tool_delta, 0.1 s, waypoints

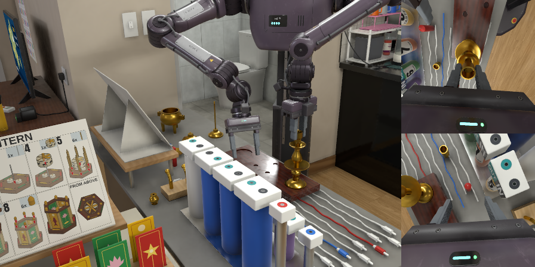R 120 579 1168, 7 91 -41, -98 0 -17, 68. L 287 514 1154, 0 100 1, 83 0 56, 28. Base. Camera 733, -2 39 92, 100 5 0

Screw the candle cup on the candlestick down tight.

R500499500500499500500 L500500501500499573510 B500500500
